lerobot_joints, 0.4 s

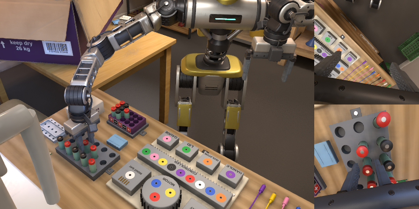R joints 48 57 -44 68 -113 89 -53, 477 -473 68, 0 0 -100, 82 -57 0, 34. L joints 111 33 -89 105 111 -97 74, 392 99 322, 0 0 -100, 0 100 0, 110. Torso joints 419. Base. Camera 1165 -178 797, -79 -5 -62, -8 100 1
{"right_j1.pos": 47.8, "right_j2.pos": 57.1, "right_j3.pos": -44.3, "right_j4.pos": 67.9, "right_j5.pos": -112.9, "right_j6.pos": 89.3, "right_j7.pos": -53.5, "right_grip.pos": 31, "left_j1.pos": 111.2, "left_j2.pos": 32.9, "left_j3.pos": -89.0, "left_j4.pos": 105.0, "left_j5.pos": 110.5, "left_j6.pos": -97.2, "left_j7.pos": 73.7, "left_grip.pos": 100, "t1.pos": 419.2, "forward.pos": 0.0, "left.pos": 0.0, "turn_left.pos": 0.0}

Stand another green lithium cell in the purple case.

{"right_j1.pos": 47.9, "right_j2.pos": 57.1, "right_j3.pos": -44.3, "right_j4.pos": 67.7, "right_j5.pos": -112.9, "right_j6.pos": 89.3, "right_j7.pos": -53.5, "right_grip.pos": 15, "left_j1.pos": 111.2, "left_j2.pos": 32.9, "left_j3.pos": -89.0, "left_j4.pos": 105.0, "left_j5.pos": 110.5, "left_j6.pos": -97.2, "left_j7.pos": 73.7, "left_grip.pos": 100, "t1.pos": 419.2, "forward.pos": 0.0, "left.pos": 0.0, "turn_left.pos": 0.0}
